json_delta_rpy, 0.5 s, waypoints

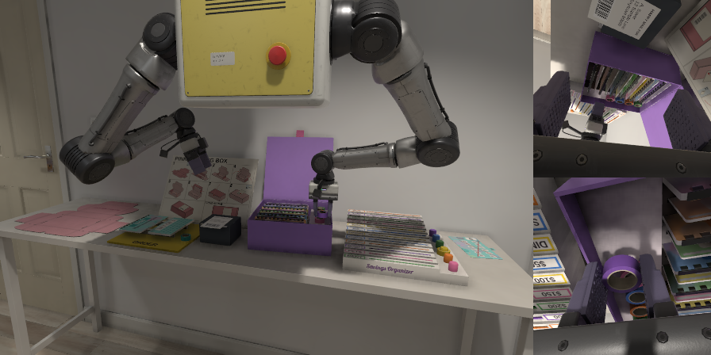R 355 -121 929, 7 1 -100, -8 100 0, 35. L 290 292 1073, 9 -38 -92, 97 24 0, 94. Base. Camera -679 -203 1253, 95 26 -20, 26 -96 0

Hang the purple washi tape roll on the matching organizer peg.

{"right": {"position": {"x": 60.5, "y": -180.5, "z": 21.8}, "rotation": {"roll": 0.0, "pitch": 0.4, "yaw": -2.6}, "grip": 0.32}, "left": {"position": {"x": 0.3, "y": -0.5, "z": -0.2}}, "base": {"forward": 0.0, "left": 0.1, "turn_left": 0.0}}
